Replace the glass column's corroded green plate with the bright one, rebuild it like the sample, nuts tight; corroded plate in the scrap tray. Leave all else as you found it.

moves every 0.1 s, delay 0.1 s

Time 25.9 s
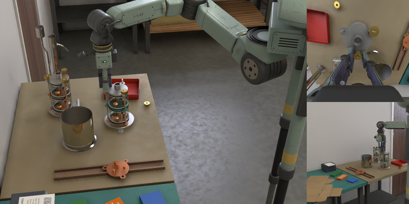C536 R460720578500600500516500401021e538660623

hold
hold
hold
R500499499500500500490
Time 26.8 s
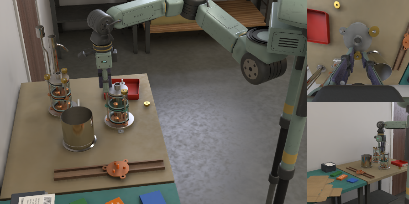C536 R460720578500600500516500401020e538660623

R501499499500476500500
R501499499500463500500
R501499499500454500500
R500499499500450500500
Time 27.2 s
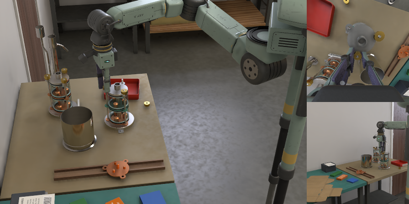C536 R460720578500600500554500416020e538663624

R500499500500450500500
R500499500499449500500
R500499500499450500500
R500499500500460500500
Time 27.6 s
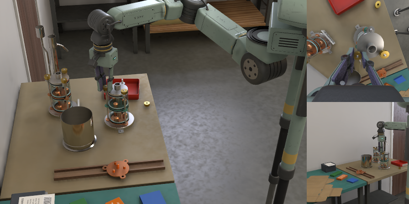C536 R460720578500600500597500475020e537667625

R500499500500470500500
R500499499500481500500
R500499499500490500510
R500499499500497500505
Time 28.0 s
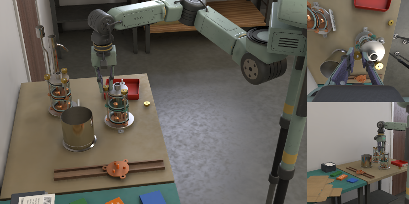C536 R461720578500600500599500513020e537668625

hold
R500499500500500500500
R500500502
R497501508
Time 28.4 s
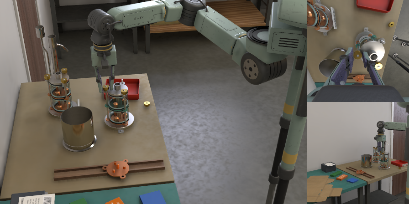C536 R460720577500600500599500516026e537668625

R495500514
R499500515
R504500510
R505500494
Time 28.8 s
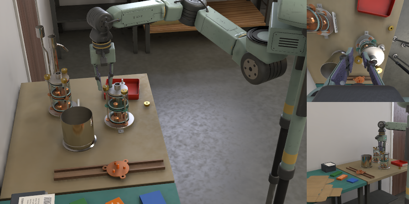C536 R459720582500600500599500516026e538668625

R505500480
R506500472
R505500473
R500500485
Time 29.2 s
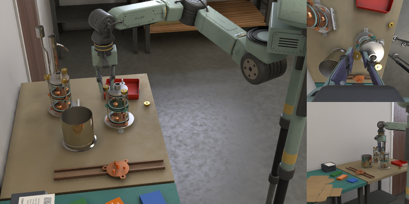C536 R461720577500600500599500516026e537668625

R495500499
R494500511
R496500516
R497500519
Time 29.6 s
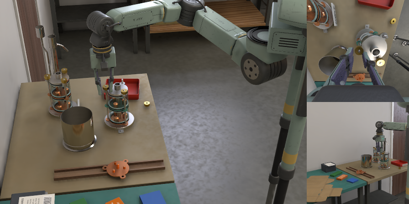C536 R460720575501600500599499516026e536668624

R496500519
R500500516
R504500510
R505500494
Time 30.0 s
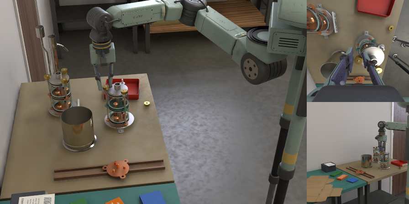C536 R459720582501600500599499516026e538668625

R505500480
R505500472
R505500474
R500500486
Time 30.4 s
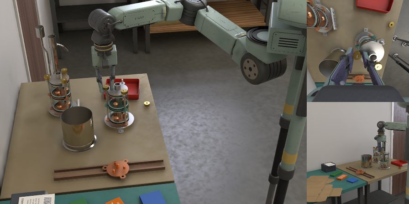C536 R461720576500600500599500516026e537667625

R496500500
R494500511
R495500516
R496500519
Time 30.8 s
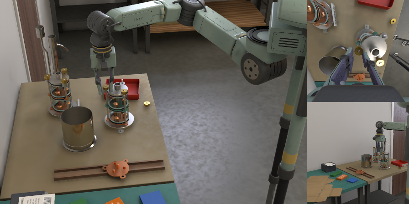C536 R460720575500600500599500516026e536667623

R497500518
R499500516
R504500510
R506500495
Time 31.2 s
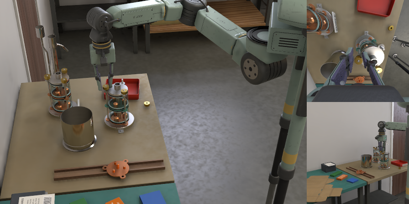C536 R459720582501600500599500516026e538668625

R505500480
R506500472
R505500473
R500500485
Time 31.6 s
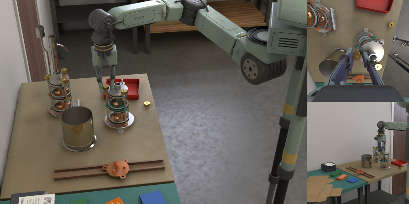C536 R461720575499600500599501516026e536667624

R495500500
R494500511
R495500516
R497500519
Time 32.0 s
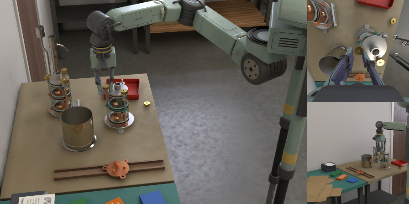C536 R460720575500600500599500516026e536667623

R496500519
R499500517
R504500510
R506500495
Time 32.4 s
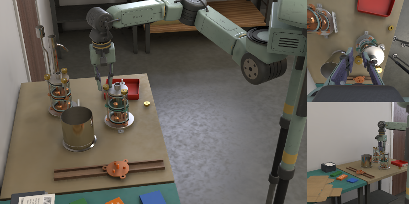C536 R459720582501600500599500516026e538668625

R505500480
R505500472
R505500473
R500500486
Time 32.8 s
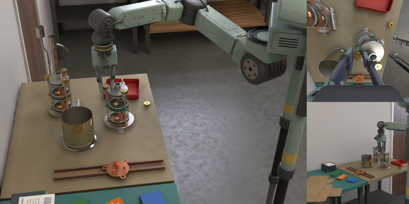C536 R461720576500600500599500516026e537667625

R495500500
R495500511
R499500515
R501500511
